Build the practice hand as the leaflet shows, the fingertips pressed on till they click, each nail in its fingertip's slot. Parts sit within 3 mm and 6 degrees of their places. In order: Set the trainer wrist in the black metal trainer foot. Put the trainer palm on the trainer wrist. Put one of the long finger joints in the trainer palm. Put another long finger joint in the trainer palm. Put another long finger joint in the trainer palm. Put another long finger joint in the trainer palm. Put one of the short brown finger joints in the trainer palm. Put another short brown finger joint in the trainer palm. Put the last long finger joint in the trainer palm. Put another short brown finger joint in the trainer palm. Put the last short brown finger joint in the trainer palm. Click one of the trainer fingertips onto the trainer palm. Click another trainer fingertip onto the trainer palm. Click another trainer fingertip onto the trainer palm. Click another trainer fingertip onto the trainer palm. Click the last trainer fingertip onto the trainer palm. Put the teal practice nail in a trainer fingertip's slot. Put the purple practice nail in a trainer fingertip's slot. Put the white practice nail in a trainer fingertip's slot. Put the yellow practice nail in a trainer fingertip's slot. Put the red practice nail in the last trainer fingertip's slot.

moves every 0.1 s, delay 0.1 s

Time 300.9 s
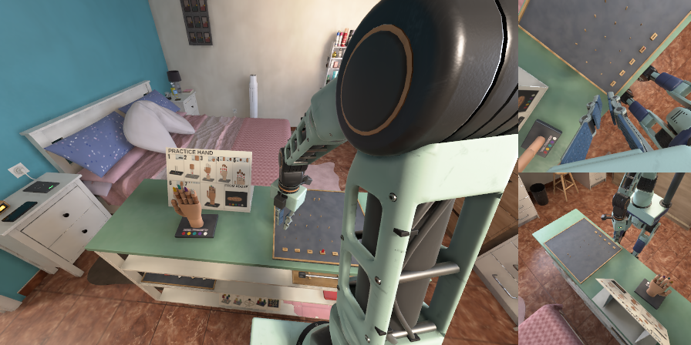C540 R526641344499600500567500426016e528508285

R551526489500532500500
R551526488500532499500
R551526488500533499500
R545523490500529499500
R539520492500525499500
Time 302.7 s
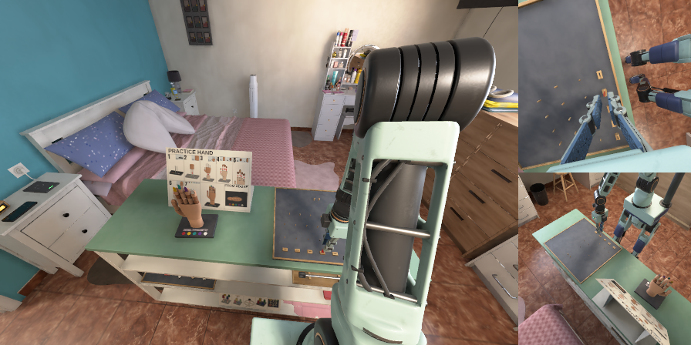C540 R563662337500600500492500400016e539517303

R501519499e506511515
R500514499e505508512
R500507500500500501484e503504506
hold
hold
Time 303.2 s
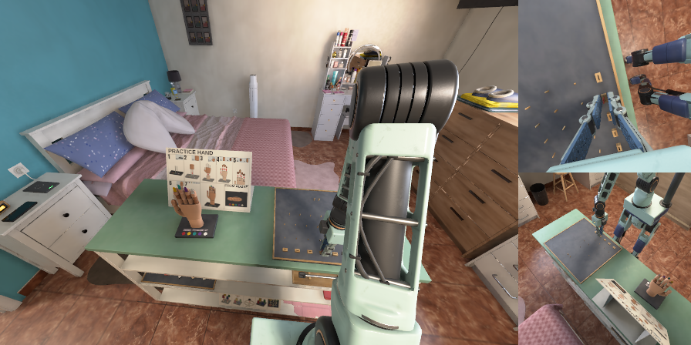C540 R563670336499600500491499400012e541520308

hold
hold
hold
R500499500
R500494500
R499487500
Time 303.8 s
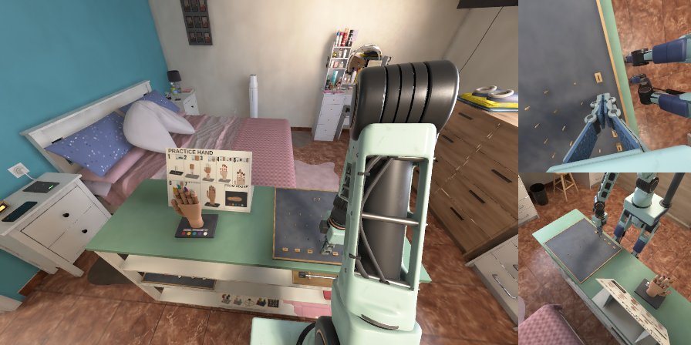C540 R563669336499600500491500400001e540520307

R497479501
R492473502500499500500
R480469505
R467467507
R456467510500499499500
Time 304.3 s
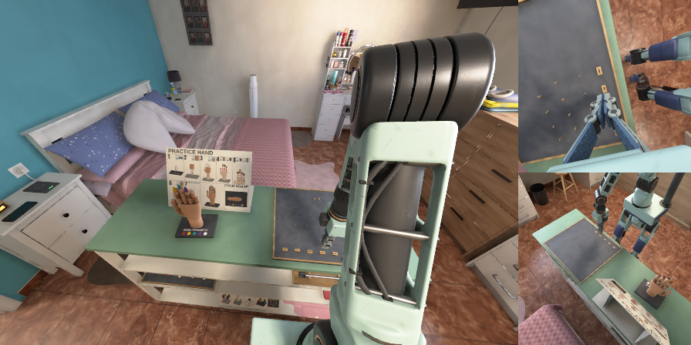C540 R557655338499600500492500400001e532512294

R450469511
R449471511
R449471512500499501500
R448470512
R447470512500499501500
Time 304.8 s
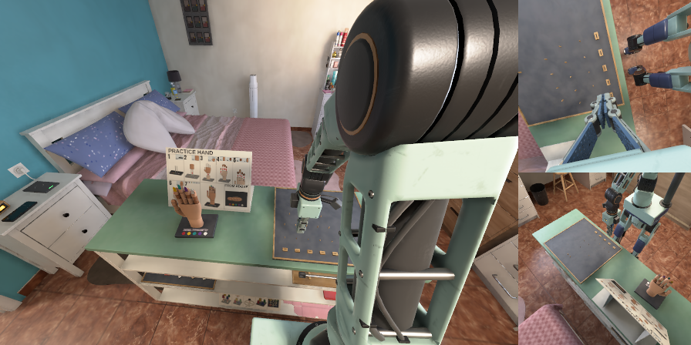C540 R530638343500600501494501400001e525507280

R447471512
R448472511499499501500
R449471511500499501500
R449471512500498500500
R448471512
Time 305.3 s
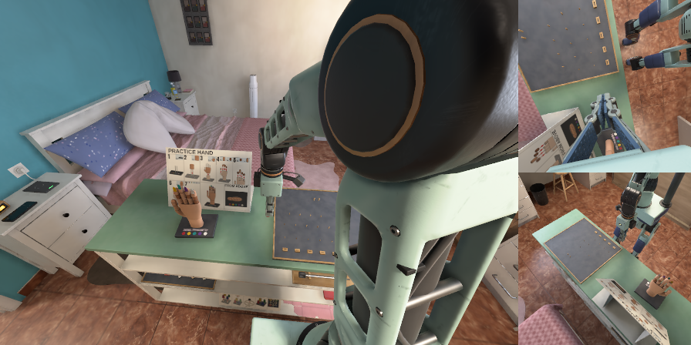C540 R501622349500600501496501400001e520507277

R449473511
R449472511500499501500
R448471512
R448474512500499501500
R447477512
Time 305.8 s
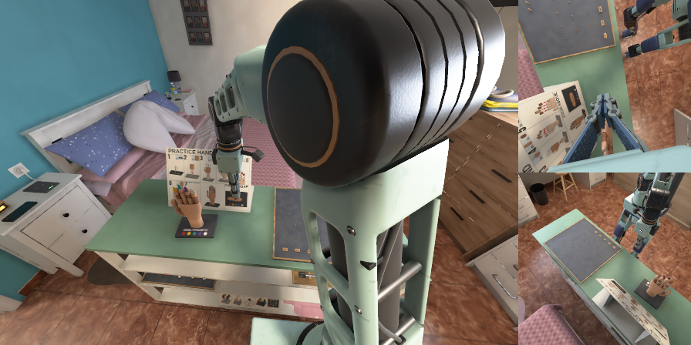C540 R473605355500600500497500400001e510510282

R444480512501499501500
R444485513501499500500
R442491513
R442498513500499501500
R450503512
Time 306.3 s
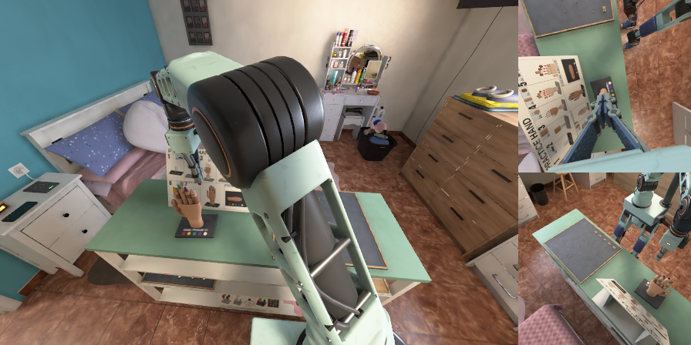C540 R442596361500600500499500400001e492523293

R458505510501499501500
R470505507
R482503504
R492501502
hold
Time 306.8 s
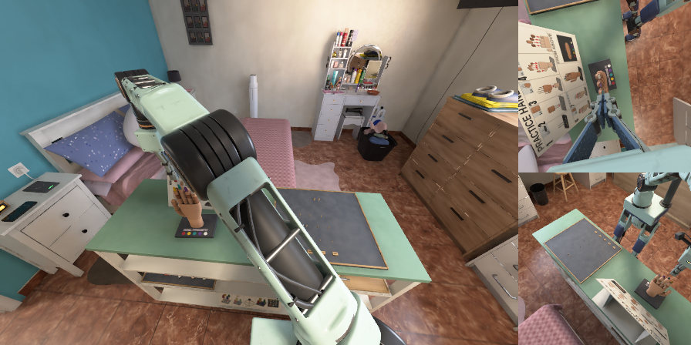C540 R424598365499600501500501400001e483534299

hold
R501500501
hold
B500505500
B500514500
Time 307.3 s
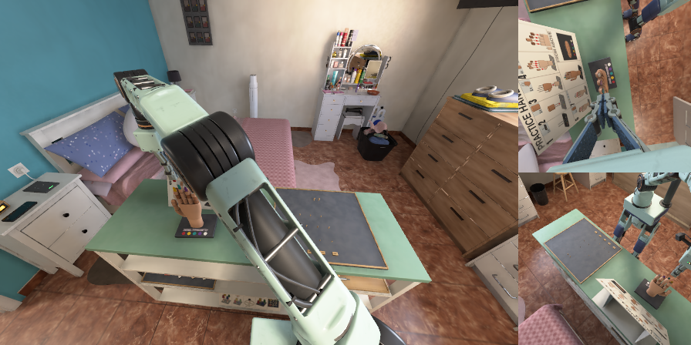C540 R424598365499600501500501400001e482534299

B500521500
B500523500
B500521500
B500514500
hold
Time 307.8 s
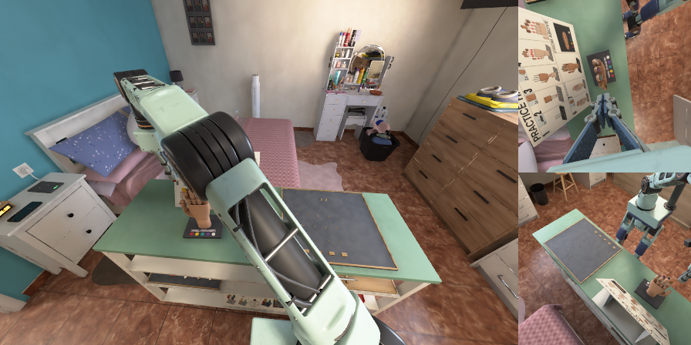C540 R425598365499600501500501400001e482534299

hold
hold
hold
hold
hold
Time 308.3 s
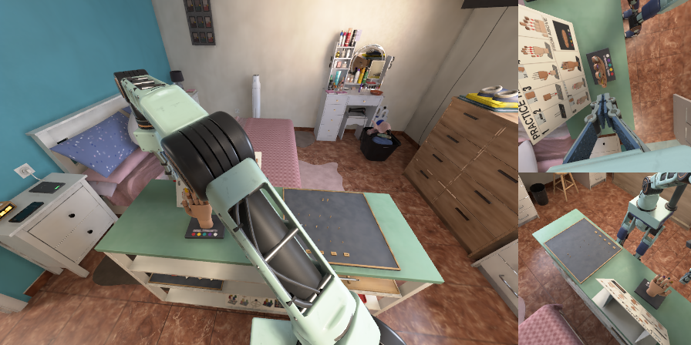C540 R425598365499600501500501400001e483534299

R500505500
R500512500
R500521500
R500528500
R501532500
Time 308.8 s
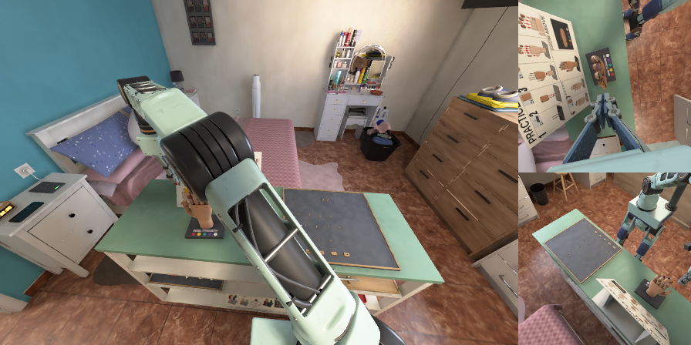C540 R425605365499600501500501400001e482534299

R501530500
R500521500
R500513500
R500507499
hold
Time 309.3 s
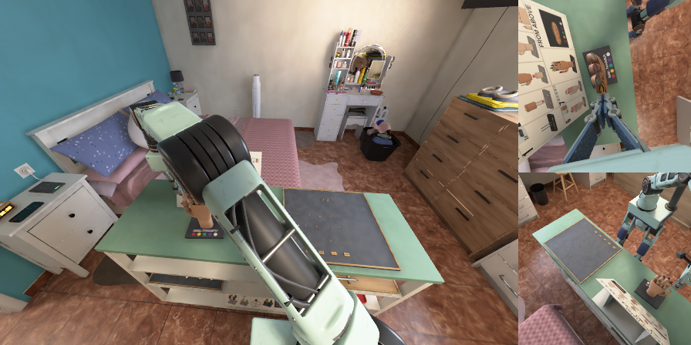C540 R425617365499600501500501400001e481535299

R500499500
hold
hold
hold
hold
R500505500
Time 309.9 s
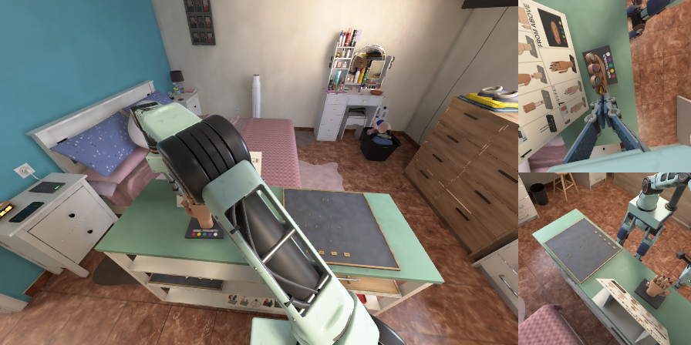C540 R425617365499600501500501400001e482535299

R501510500
R501515499
R500518499
R500515500
R500510500
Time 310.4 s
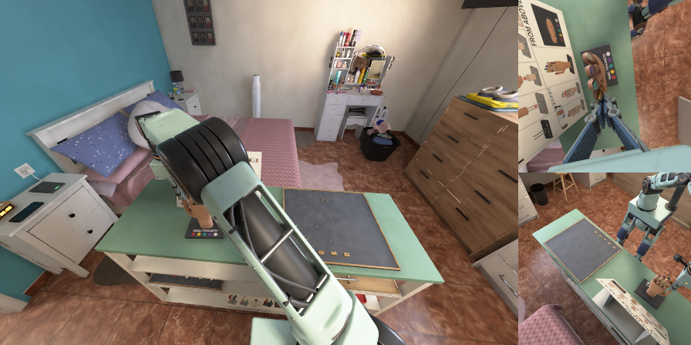C540 R425624365499600501500501400001e481536299

R500507500
R500505500
R500504500
R500503499
R500502499499501500500
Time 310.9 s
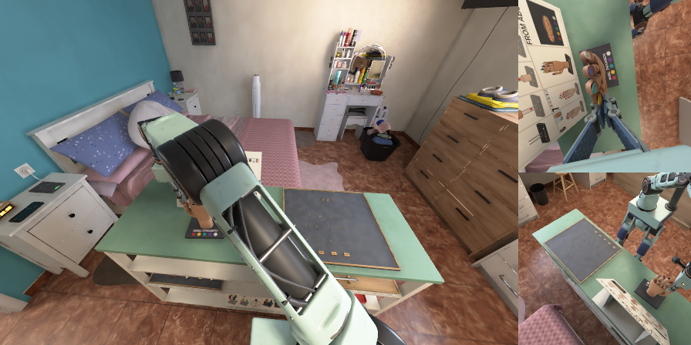C540 R425627365499600501500501400001e480537300

hold
R500500500500500500500
hold
R500499500500500500510
hold
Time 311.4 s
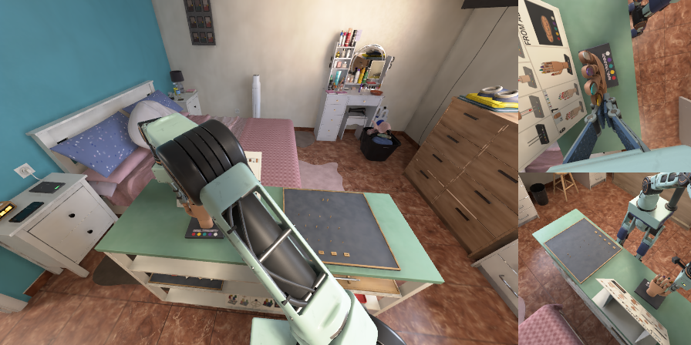C540 R425627365499600500499500400001e480537300

hold
R500498501
R500496503
R500497503500500500492
R500498502
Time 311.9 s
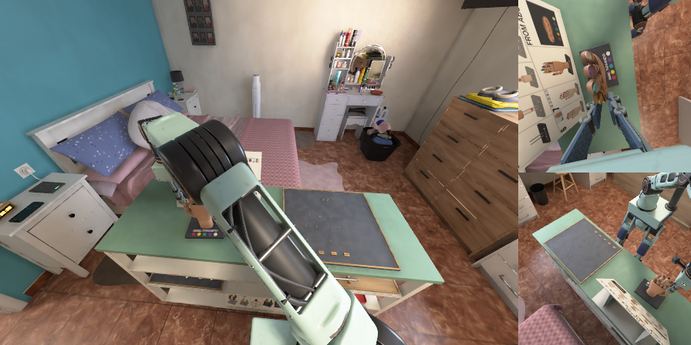C540 R425626366499600500499500400013e480537300

hold
R500497500
R500493500
R500486500
R499476500
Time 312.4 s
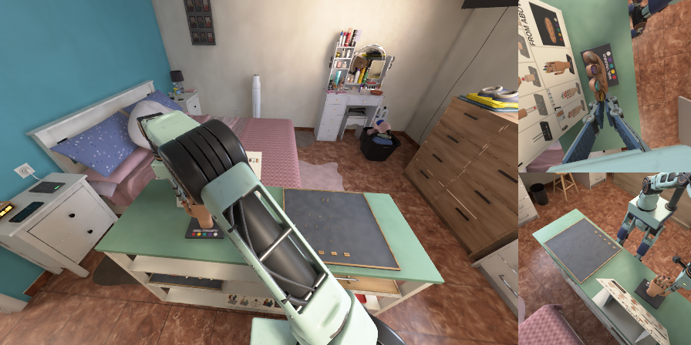C540 R425623366499600500499500400006e481537300

R499465500
R500456500
R500451500500500499500
R500454500
R502463499
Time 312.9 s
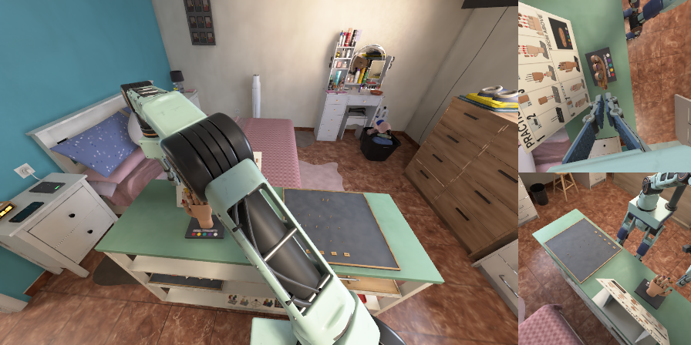C540 R425599366499600501499501400006e483534300

R511474497499500499500
R521481494499500499524
R533489489
R541495486
R542498486
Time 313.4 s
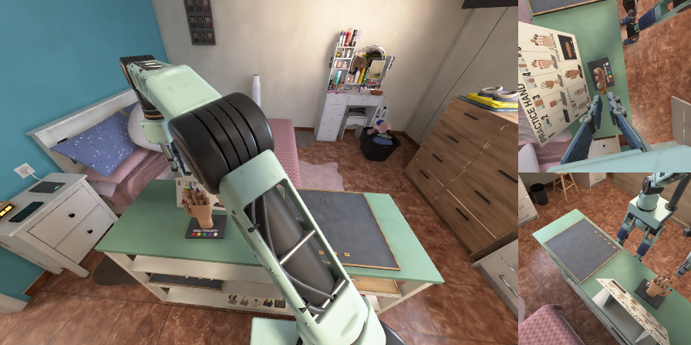C540 R438591362500600500499500400028e492523293

R536499488500500500500
R524500492
R515500495
R507500498
hold
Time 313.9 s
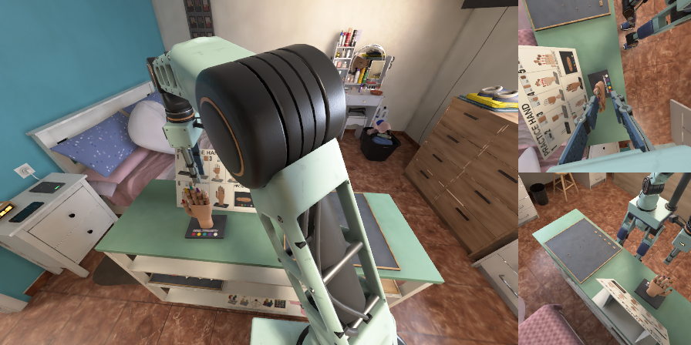C540 R451590357500600500499500400030e501515286

hold
hold
hold
R498504506500500500482
R496509512
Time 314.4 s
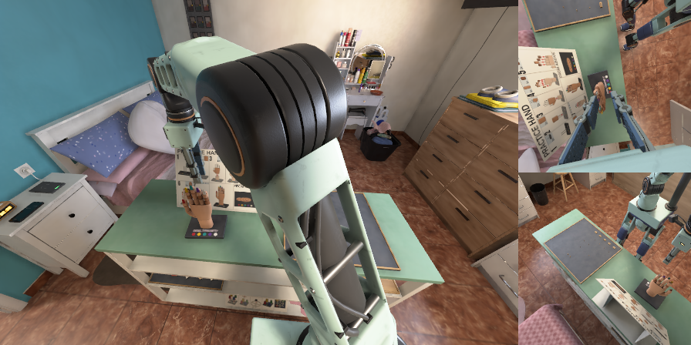C540 R450591359500600500499500400024e500516287

R494516518499500500500
R493521519
R496529512
R499533504
R500533500
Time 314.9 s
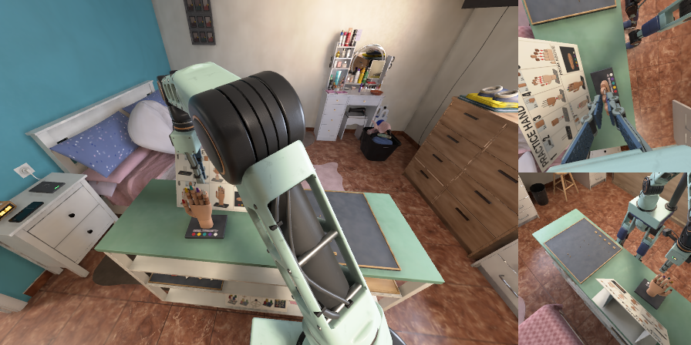C540 R448606366500600499499499400012e495522294

R500530499
R500519498
R500508496
R500501495
R500500495
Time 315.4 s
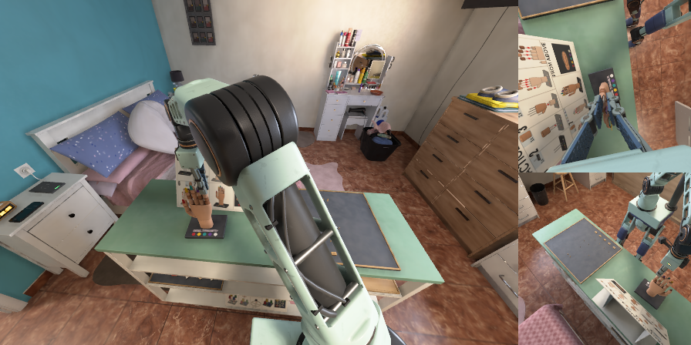C540 R448613364500600499499499400012e494522294

hold
hold
hold
R500499503
R500500505
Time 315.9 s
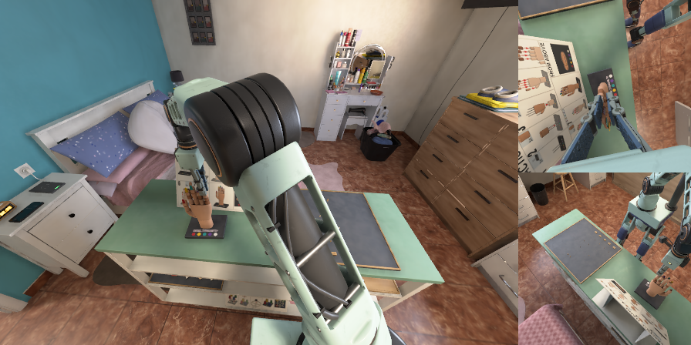C540 R448613364500600499499499400012e495522294

R501500507
R501500506
R500500504500500501500
hold
R500500501
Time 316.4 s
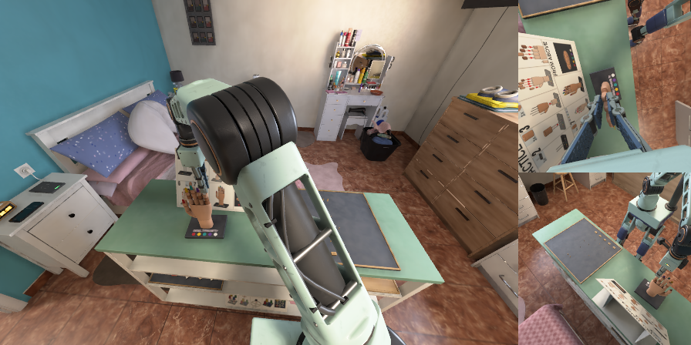C540 R448613366499600499499499400012e494523295

R500499501
hold
R500498500
R500494500
R500488500
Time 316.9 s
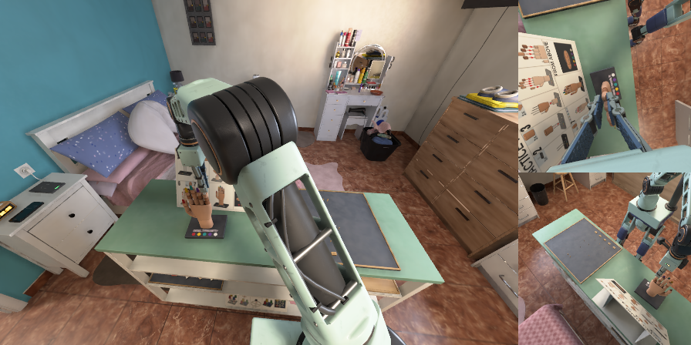C540 R448612367499600499499499400012e495523295

R500479500
R500472500
R501470496
R502470492500500499518
R504474485
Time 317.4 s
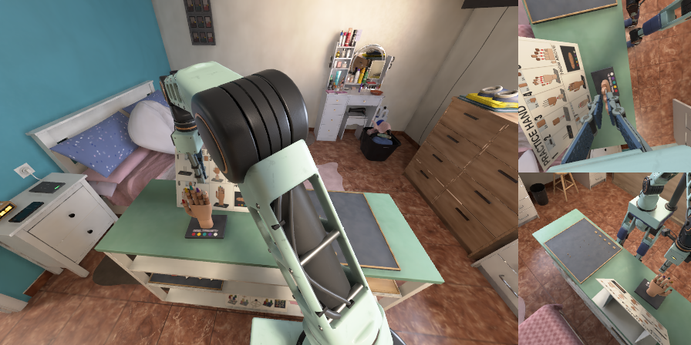C540 R449597365500600500499500400013e497520292

R505480480
R505487483
R504492489
R502497495
hold
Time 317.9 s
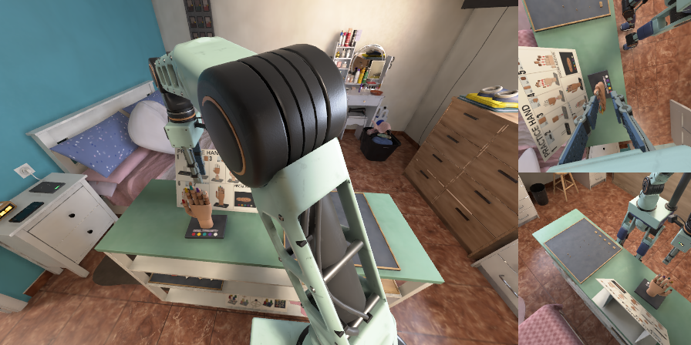C540 R451590358500600500499500400030e501515286

hold
hold
hold
hold
hold
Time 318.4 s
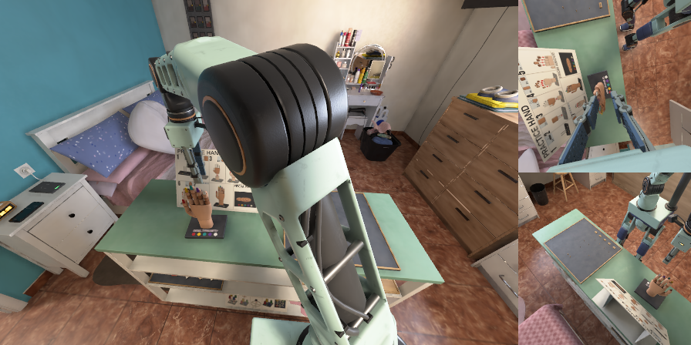C540 R451590358500600500499500400030e501515287

hold
hold
hold
hold
hold
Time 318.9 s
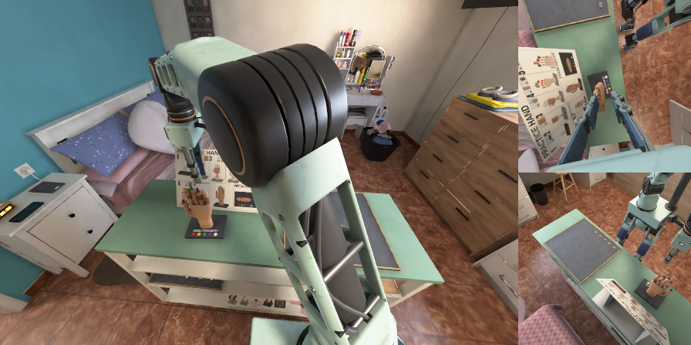C540 R451590358500600500499500400030e501515287

done
